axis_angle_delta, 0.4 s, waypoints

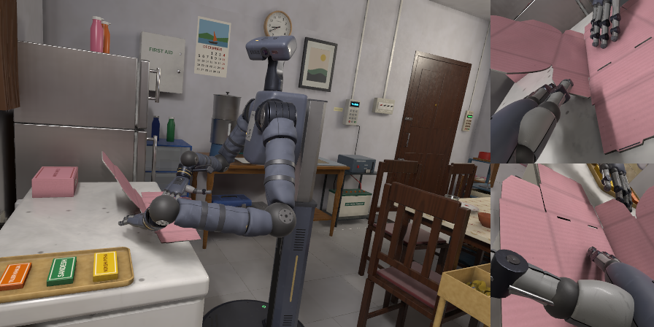R 376 16 834, 2 2 -100, 37 93 2, 96, tips 122 1 32, 26 145 95, 4 157 98, -21 149 92, -39 125 83. L 447 332 844, 13 -23 -97, -48 84 -26, 29, tips 56 -104 74, 27 -143 97, 4 -153 102, -18 -144 97, -40 -121 88. Base. Camera 313 1218 1281, -15 -97 -19, -99 13 10

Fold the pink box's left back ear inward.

right position: -0.1 -0.3 -0.8; rotation: -0.87 0.50 0.01 3.3; thumb: 0.0 0.0 0.0; index: 0.1 0.2 -0.2; middle: 0.2 -1.3 1.4; ring: 0.3 -0.4 0.5; little: 0.0 0.0 0.0
left position: -0.2 0.7 -0.1; rotation: 0.72 0.39 0.58 0.9; gripper: 2.9; thumb: 0.0 0.0 0.0; index: 0.0 0.0 0.0; middle: 0.0 0.0 0.0; little: 0.0 -0.2 -0.3
base: 0.0 0.0 0.0
